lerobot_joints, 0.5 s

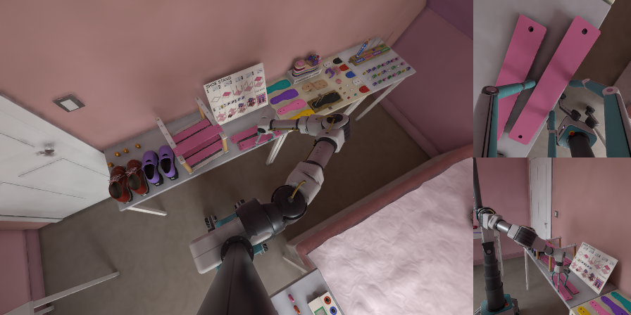R joints 82 68 -119 104 76 -56 -136, 473 -438 20, 0 0 -100, -100 5 0, 83, tips 0 -48 200, 42 24 199, -41 24 199. Torso joints 434. Base. Camera 32 -36 1173, 32 -15 -93, -44 -90 0
{"j1.pos": 82.2, "j2.pos": 67.7, "j3.pos": -119.3, "j4.pos": 103.6, "j5.pos": 75.8, "j6.pos": -55.5, "j7.pos": -135.8, "grip.pos": 48, "thumb_x.pos": 0.0, "thumb_y.pos": -48.2, "thumb_z.pos": 199.6, "index_x.pos": 41.6, "index_y.pos": 24.3, "index_z.pos": 199.2, "middle_x.pos": -41.2, "middle_y.pos": 24.0, "middle_z.pos": 199.1, "t1.pos": 433.9, "forward.pos": 0.0, "left.pos": 0.0, "turn_left.pos": 0.0}

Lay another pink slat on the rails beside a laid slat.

{"j1.pos": 82.2, "j2.pos": 67.7, "j3.pos": -119.3, "j4.pos": 103.6, "j5.pos": 75.8, "j6.pos": -55.5, "j7.pos": -135.8, "grip.pos": 23, "thumb_x.pos": 0.0, "thumb_y.pos": -28.1, "thumb_z.pos": 197.1, "index_x.pos": 18.7, "index_y.pos": 10.8, "index_z.pos": 196.2, "middle_x.pos": -18.3, "middle_y.pos": 10.5, "middle_z.pos": 196.1, "t1.pos": 433.9, "forward.pos": 0.0, "left.pos": -0.1, "turn_left.pos": 0.0}
